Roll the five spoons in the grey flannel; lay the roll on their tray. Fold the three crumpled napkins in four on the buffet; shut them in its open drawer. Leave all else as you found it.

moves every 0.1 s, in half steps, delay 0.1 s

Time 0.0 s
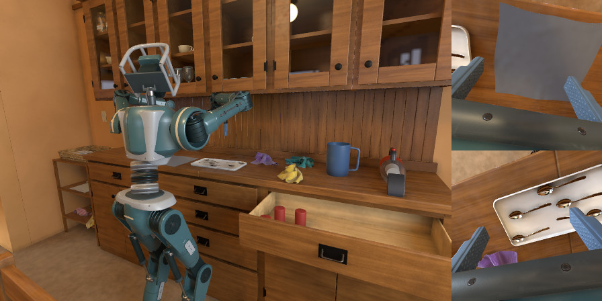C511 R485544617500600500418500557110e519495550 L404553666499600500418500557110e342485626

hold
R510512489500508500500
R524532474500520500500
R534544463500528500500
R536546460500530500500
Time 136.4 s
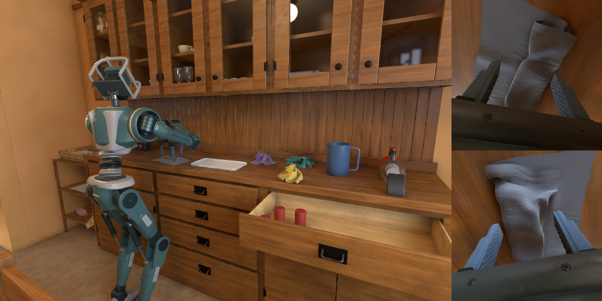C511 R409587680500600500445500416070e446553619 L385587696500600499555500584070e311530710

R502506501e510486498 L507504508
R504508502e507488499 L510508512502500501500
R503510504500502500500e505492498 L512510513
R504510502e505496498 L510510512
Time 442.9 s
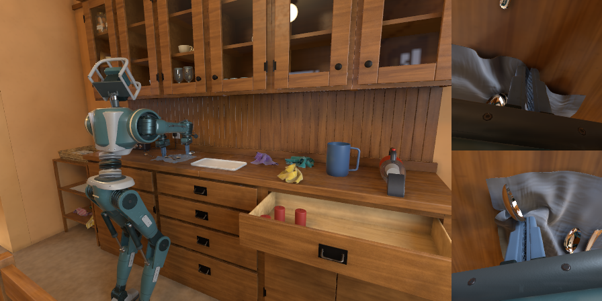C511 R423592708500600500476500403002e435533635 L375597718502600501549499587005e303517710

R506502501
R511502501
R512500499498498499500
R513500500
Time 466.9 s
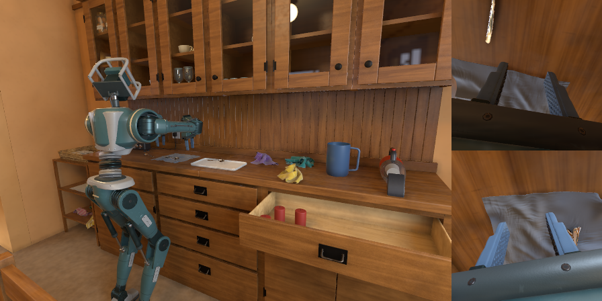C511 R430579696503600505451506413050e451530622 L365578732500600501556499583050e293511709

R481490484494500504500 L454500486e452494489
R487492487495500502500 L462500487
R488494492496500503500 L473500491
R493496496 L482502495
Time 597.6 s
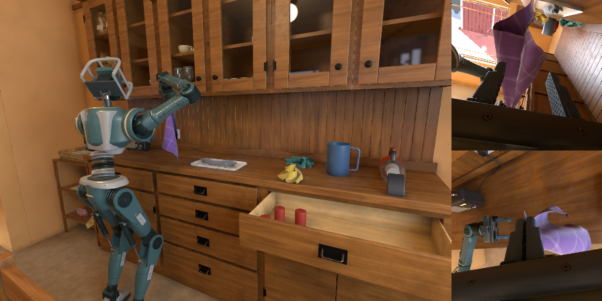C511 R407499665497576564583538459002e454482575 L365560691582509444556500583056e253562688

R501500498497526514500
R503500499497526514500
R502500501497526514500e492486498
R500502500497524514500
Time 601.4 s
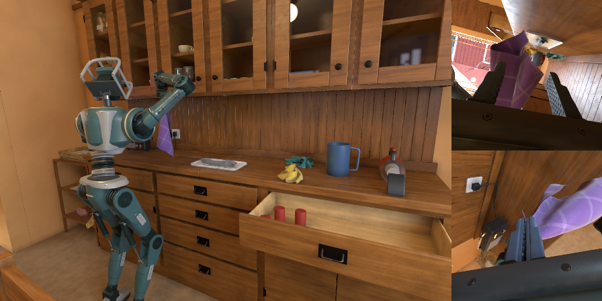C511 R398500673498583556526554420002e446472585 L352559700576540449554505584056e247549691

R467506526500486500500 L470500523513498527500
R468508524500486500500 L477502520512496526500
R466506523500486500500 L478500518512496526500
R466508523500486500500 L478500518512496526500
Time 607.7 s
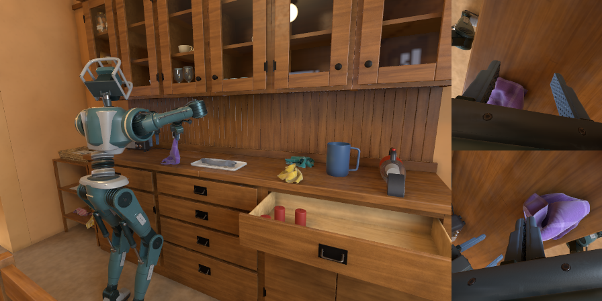C511 R414556668484583553546554429002e462503575 L366571693500600500532500595070e293529708

L554518451500514500500
L547516456500512500500
L539514463500510500500e546496489
L530512471500508500500e537500489
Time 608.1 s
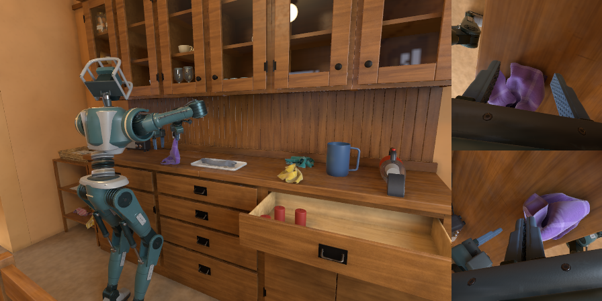C511 R414556668484583553546554429002e462503575 L377574682500600500542500591070e306531706

L521506481e524504492
L513504488500502500500e513502496
L507502495500502500500
hold
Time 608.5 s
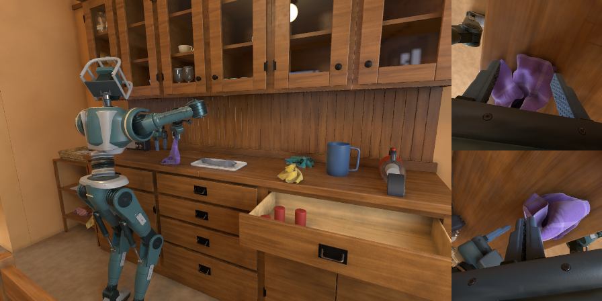C511 R414556668484583553546554430002e462503575 L381576678499600500544500590070e312531704

hold
hold
R503500499 L501502498500494500493
L503504495500488500500
R504500500 L503506490500480500493
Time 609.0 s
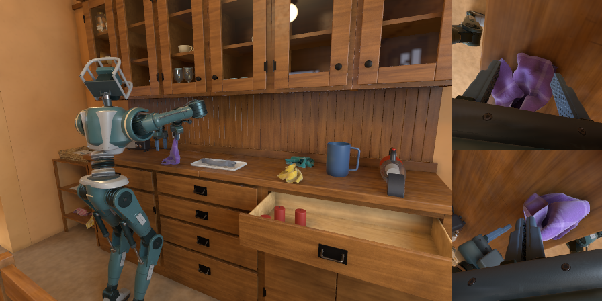C511 R414556667484583553546554430002e462503575 L382576678499600500543500590067e312531704

R507500499 L505508487500472500493
R507498499 L507508486500466500494
R508498497 L508510484500464500500
R510500498 L508510484500464500500
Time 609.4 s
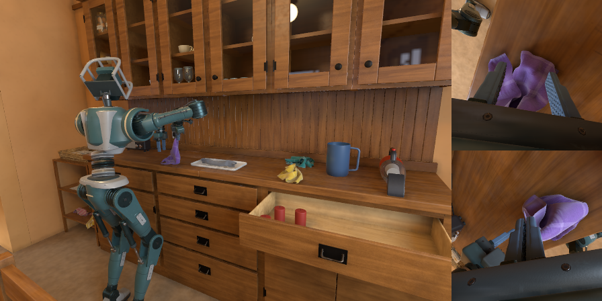C511 R415556667484583553546554430002e462503574 L383577676499600500525500597054e314532703

R509500500 L508510484501464498500
R509500500 L508510484501464498500
R508498497 L506510483500462500500
R508498497 L506510483500462500500
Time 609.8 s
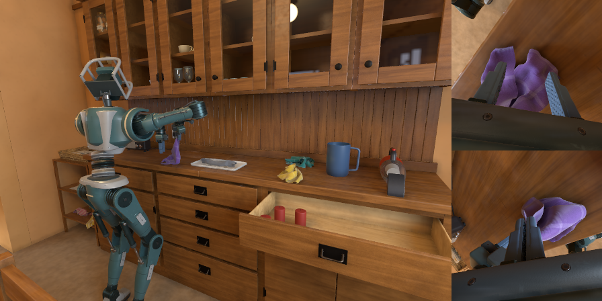C511 R417555667484583553546554430002e462504572 L385580672500600500498500600054e316535702

R507500499 L508510484500464500500
R509500500 L508510484500464500500
R509500500 L508510484498464499500
R508500497 L508510484498464499500
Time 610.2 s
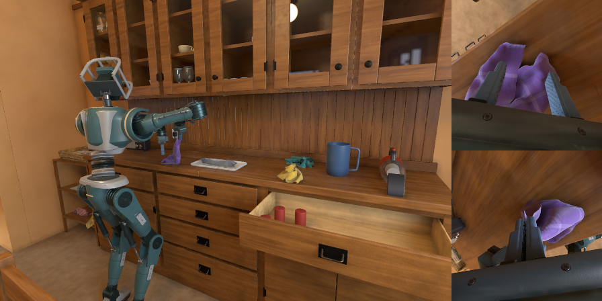C511 R419555667484583553546554430002e462505571 L386582669500600501470499595054e319537700

R508500497 L508510484500464500500e513506493
R510498498 L508510484500464500500e512502495
R509498500e499494493 L508508484500464500500
R509498500 L505508485500464500500
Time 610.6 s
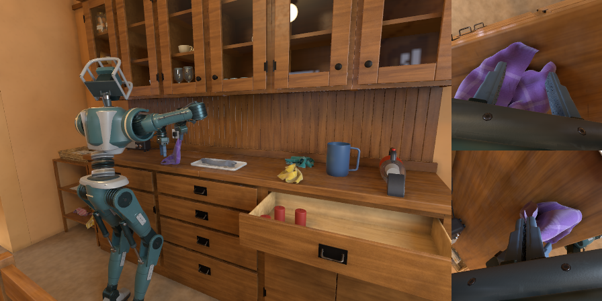C511 R421555666484583553546554429002e462506570 L388584665500600500445500584054e321539699

R507500499 L505512485500464500500
R507500499 L509522487500464500500
R507500499 L510530489500468500500
L506532492500478500500
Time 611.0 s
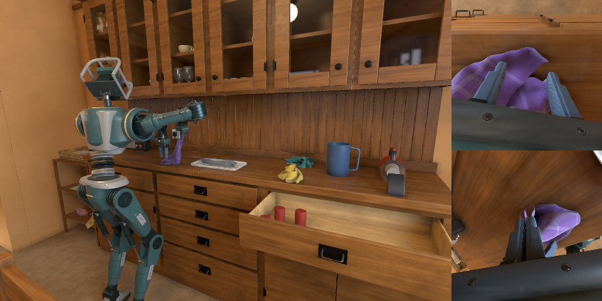C511 R422555666484583553546554429002e462505569 L389587662500600500424500566054e324541697

R503500499 L502528496500488500500
L501524498
L502522501
L500518500
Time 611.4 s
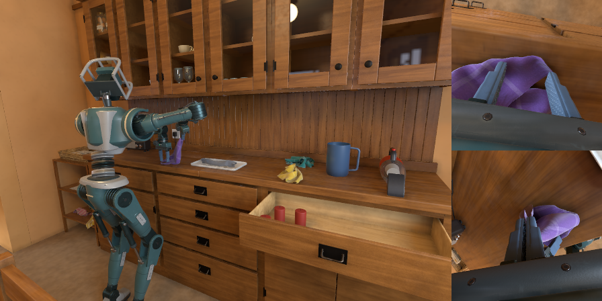C511 R423555666484583553546554430002e462505568 L390593661500600500417500556054e324545695

L500514500
L500508500
hold
hold
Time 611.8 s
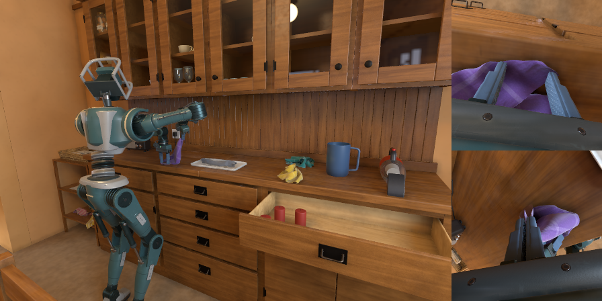C511 R423555666484583553546554429002e462505568 L390596661500600500418500557054e324546695

hold
L500502500
L500504500
L500506500
L500506500
L500506500
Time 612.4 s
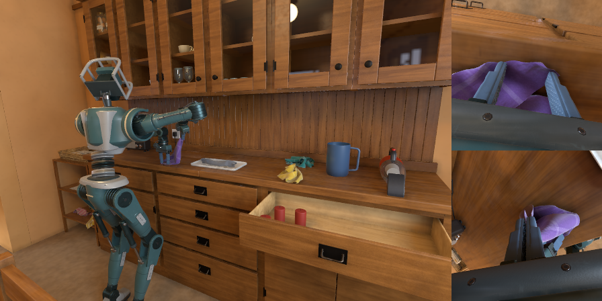C511 R423555666484583553546554429002e462505568 L390597661500600500418500557054e324547695

L500506500500500500494
hold
L499506502500500500497
L499504502500500500490
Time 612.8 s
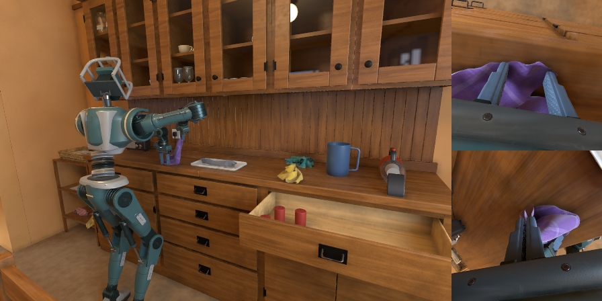C511 R423555666484583553546554430002e462505568 L391597661500600500418500557048e324547695

L499504502500500500494
L500504500500500500503
L498506499500500500495
hold
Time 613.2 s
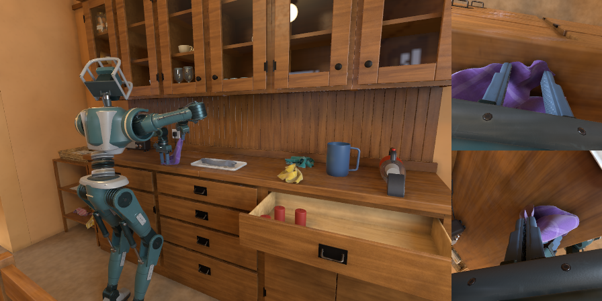C511 R423555666484583553546554430002e462505568 L391597661501600500418500557041e324547695

L500504500
L500504500
L500506500500498500494
hold
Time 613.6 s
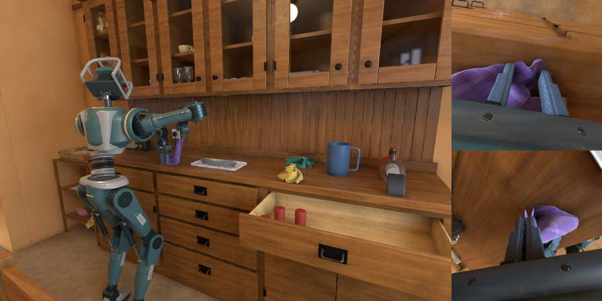C511 R423555666484583553546554430002e462505568 L391597661501600500418500557034e324547695

L498504499
hold
L500504500499500502494
hold
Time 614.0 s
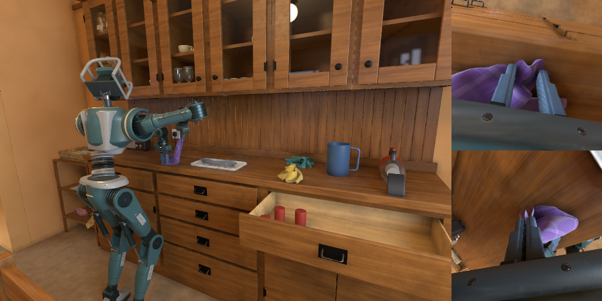C511 R423555666484583553546554430002e462505568 L390597661501600500417500556024e323547695

L499506502
hold
L497504501500500500494
hold
L500506500
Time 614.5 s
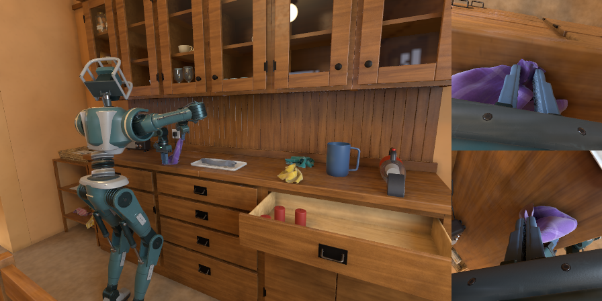C511 R423555666484583553546554430002e462505568 L390597661500600500417500556017e323547695

hold
L498504499500500500494
hold
L500506500
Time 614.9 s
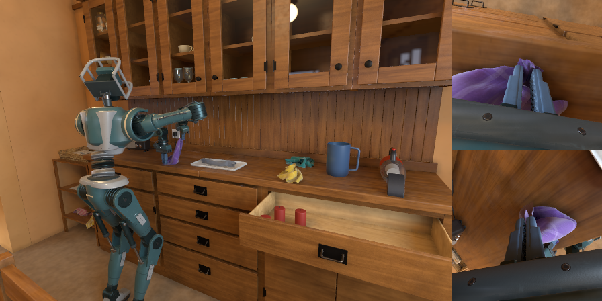C511 R423555666484583553546554430002e462505568 L390597661501600500417501556012e323547695

hold
L500504500500500500496
hold
L500506500499500502497
hold
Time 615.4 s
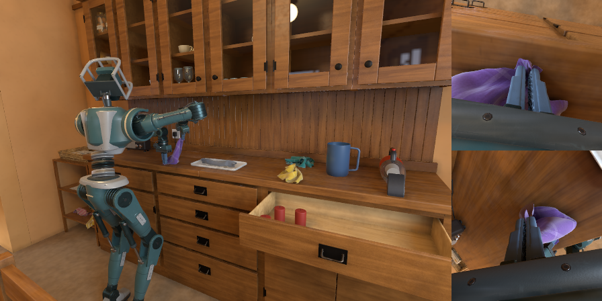C511 R423555666484583553546554430002e462505568 L391597661501600500417501556006e323547695

hold
L498504499
hold
hold
L500506500
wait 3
R500500500499502502500 L496500503502504501500
R499498502499504502500 L493494505503508499500
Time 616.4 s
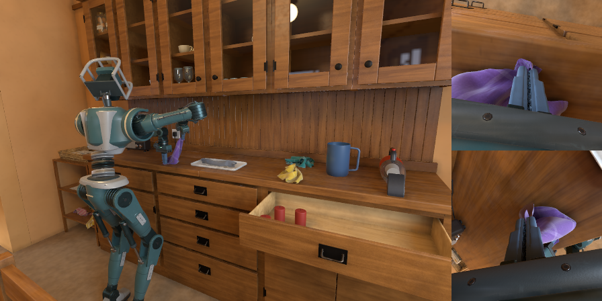C511 R423555666484583553546554430002e462505568 L391597661500600500417500556002e324547695

R497494501499510502500 L491484509504514497500
R496490500499514502500 L487474512505520498500
R494490499501516503500 L487468513505524498500
R496490500501516503500 L486466515505526498500
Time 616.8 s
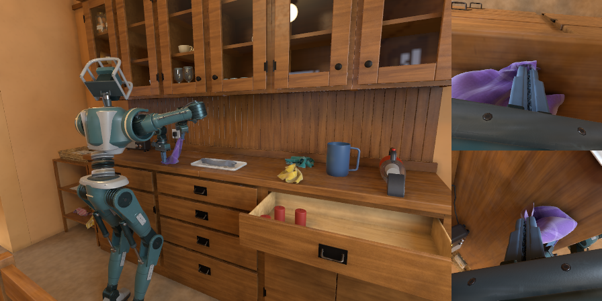C511 R423554666487583554540554426002e462504569 L389594662502600503424499564002e322545697

R496490500498518504500 L483466516507526499500
R494490499498518504500 L483464516507524499500
R495490497498518504500 L485464517505524498500
R494490499497516501500 L484464519505526498500
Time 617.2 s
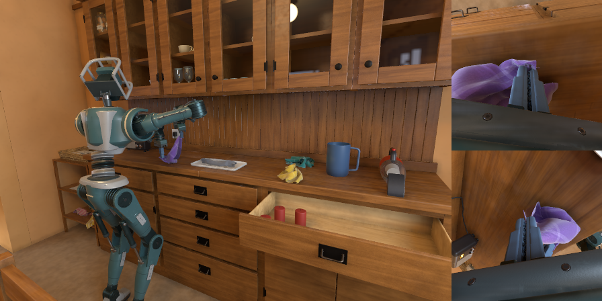C511 R421551666492583555529555421002e462503570 L385586666504600507437497578002e319540700

R494490499496516503500 L481466520507526499500
R493490501496516503500 L481464520508524502500
R494488499496516503500 L483464521508524502500
R491488500496516503500 L483464521509526500500
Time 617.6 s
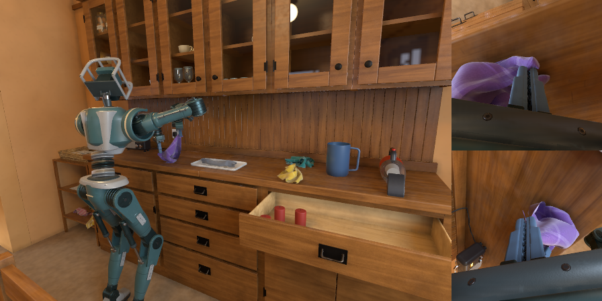C511 R420549666497584554518553417002e461500572 L381578670506599511453493588002e315534703

R491488500494516504500 L482464522509526500500
R491490500495516502500 L483464521508524502500e476468512
R494490499496516503500 L483462521506524501500e474454512
R492488498496516503500 L483462521506526501500e472446511
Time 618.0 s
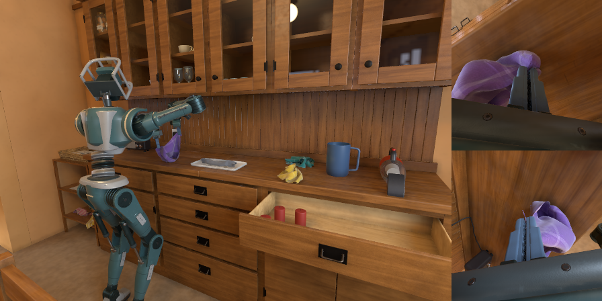C511 R418547666502586551506551414002e460496576 L378570675508598516470487595002e310528705

R492488498496516503500 L482464522509526500500e471460508
R491488500496516503500 L481464520509526500500e472474506
R493488501496516504500 L481464520509524500500e473476504
R493488501496516503500e488476514 L483464521508524502500
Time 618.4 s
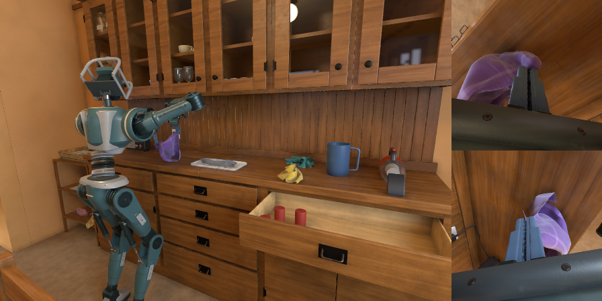C511 R417544666506587548495548413002e459493579 L374562679512597519489482598002e304520707

R494488499496516503500 L484464523508524502500
R491488500496518503500 L484464523508524502500
R491490500497520501500 L484466523510524503500
R491488500497520501500 L486466524512524504500
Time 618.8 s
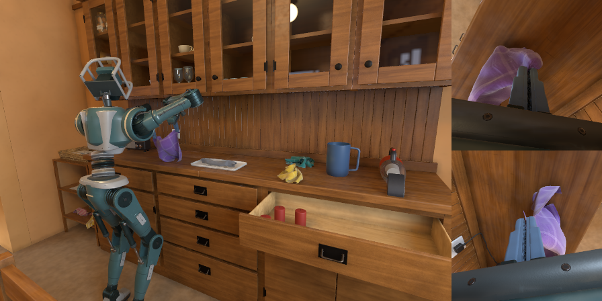C511 R415541666510589545482546413002e456488582 L370554684515596523507476597002e298515708

R491488500499520502500 L486466524513524502500
R491488500499518502500 L486468524513524502500
R491488500497518501500 L485468526512524504500
R491488500497520501500 L486466524512522504500
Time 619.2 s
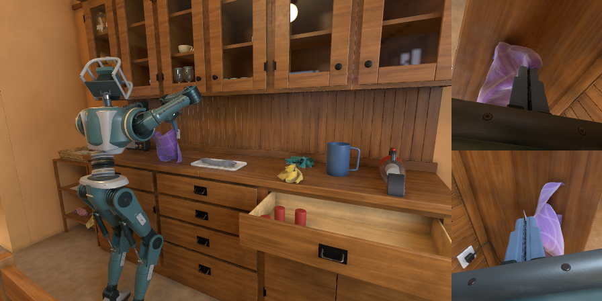C511 R413539666515589542469545416002e454484586 L367547689518594528525468591002e292511708

R491490500499520502500 L486466524512522504500
R491490500499520502500e480476512 L486466524512524504500
R489490499497518501500e470458507 L487470522510522503500
R491490500497516501500e459444497 L488474519508520502500
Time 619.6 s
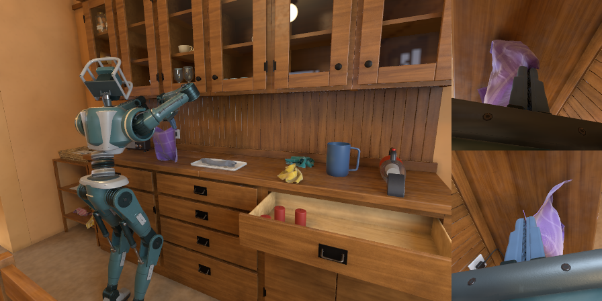C511 R411536666520590538457543421002e450480589 L364540695521592533542461582002e287508708

R494492499499512502500e458444490 L490478515508516502500
R498494499500508500500e463456488 L493486510506508501500
Re477474493 L498494504503504499500
L502498501500502500500
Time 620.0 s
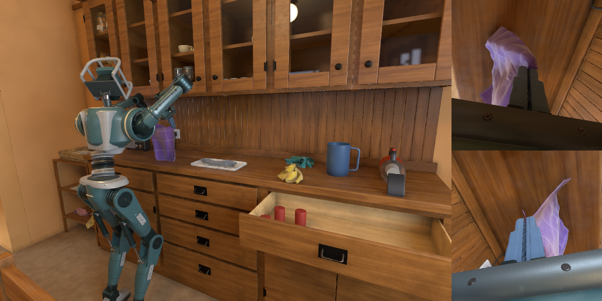C511 R410535665523591535449542425002e442469588 L362535698524590535551457575002e283507707

hold
hold
hold
hold
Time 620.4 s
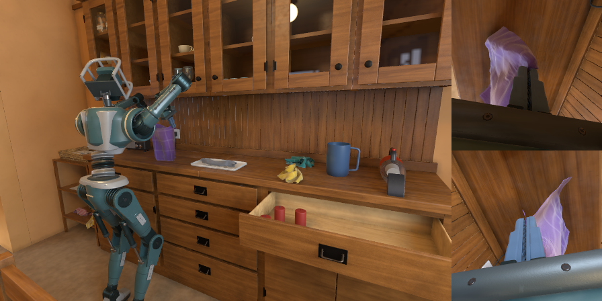C511 R410535666524591535449542425002e441468588 L362535698524591535552457574002e283507707

hold
hold
hold
hold
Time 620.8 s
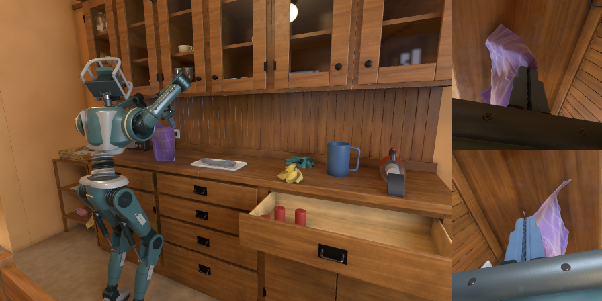C511 R410535666524591535449542425002e441468588 L362535698524591535552457574002e283507707

hold
hold
hold
hold
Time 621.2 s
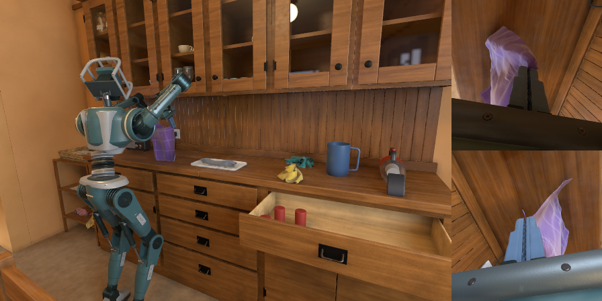C511 R410535666524591535449542425002e441468588 L362535698524591535552457574002e283507707

hold
hold
hold
hold
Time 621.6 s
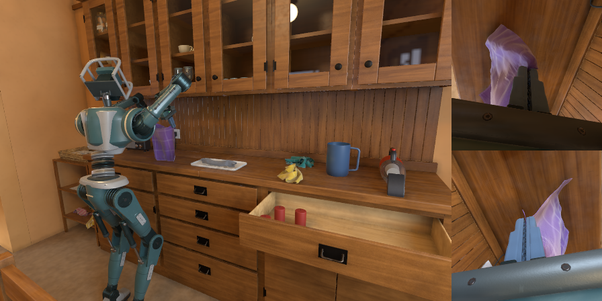C511 R410535666524591535449542425002e441468588 L362535698524591535552457574002e283507707

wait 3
R504500506501500498500 L502502505501500498500
R509500513502498496500 L507502513504500497500
R515502523505496494500 L514502525506500496500
R522504531507494490500 L521502533510500494500
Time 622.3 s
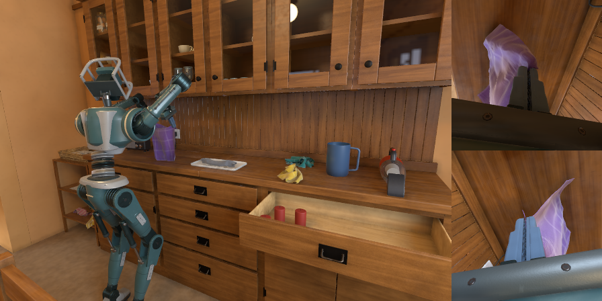C511 R411535667525590536450543425002e441468588 L362535699525590536551456574002e283507707

R529504539509492487500 L527502540513500491500
R534502544512492486500 L530502547514500489500
R533502546512492486500 L531502549514500489500
R535502547510492485500e495502518 L531502549513500491500
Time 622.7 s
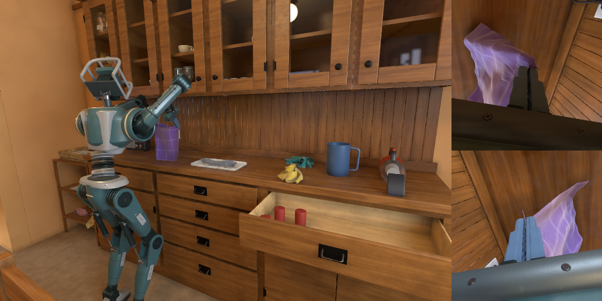C511 R416535675530585543458552425002e441469591 L368536708530585544548447570002e283509708

R534502548511490483500 L530502551513500491500
R532502547513490484500e508516520 L530502551514500489500
R533502546512490486500e519530521 L531502549514500489500
R533502546512492486500e523536521 L530502547516500490500
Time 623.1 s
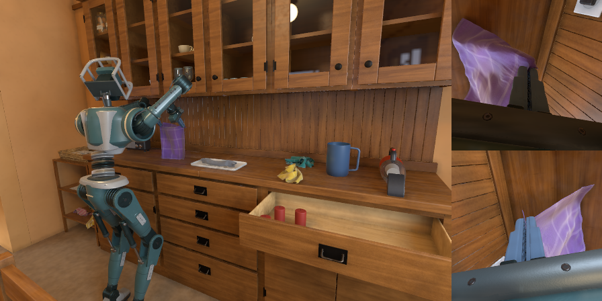C511 R424536685536578552470562427002e441471596 L375536719536578552544437564002e285511708

R532502543512492486500e521538520 L527502545514500489500
R528502539509492487500e520536519 L524502541512500490500
R518506527507494490500e515530514 L519506530509500496500
R510510516e511524510 L510510516505500498500
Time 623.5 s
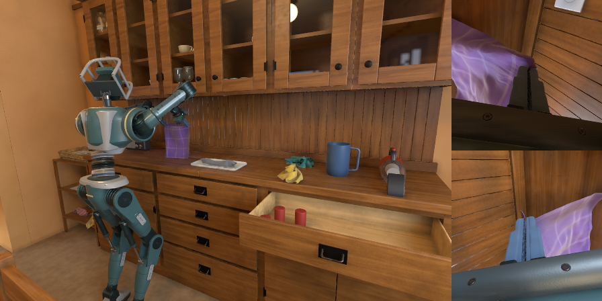C511 R431537694541570559482570431002e446479600 L381537728541569559539428557002e286514708

R504518504498500499500e510522507 L503516504500500500500
R499524497e513522505 L497524496497498501500
R496526494496500503500e513522506 L496528494496498503500
R495526493496500504500e511520505 L495528493494500504500
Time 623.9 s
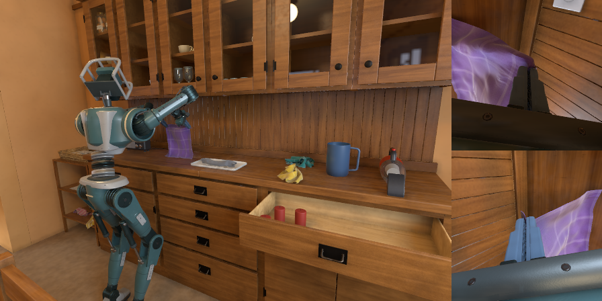C511 R432540696541569560484570431002e448484602 L382540730541569560539427557002e287516709

R489524486493500505500 L489524486493500505500
R483522476490500506500 L484520478491500504500
R480518470488500505500 L480516470490500506500
R479516467487500507500 L479516467489500508500
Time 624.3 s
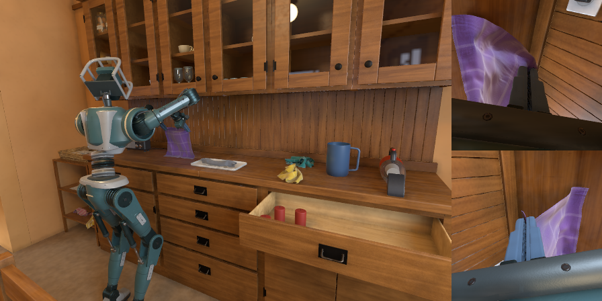C511 R430546693538573556481566427002e450487602 L380546727539573556541432560002e286517709

R479518467489500508500 L477518466488500510500
R477518466489500508500 L476520468487500507500e489498499
R477522466487500507500 L477522466487500507500e489494499
R477522466487500509500 L477522466489500508500e491500500
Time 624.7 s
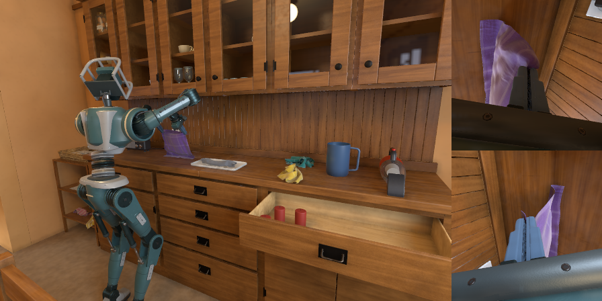C511 R425550686534580550477559422002e451487601 L375550720534580550545440566002e284517709

R479526467487500509500 L479524467489500508500
R478526464487500507500 L477526466487500509500
R477526466489500508500e502500496 L477526466487500509500
R475526465488500510500 L475526465488500510500
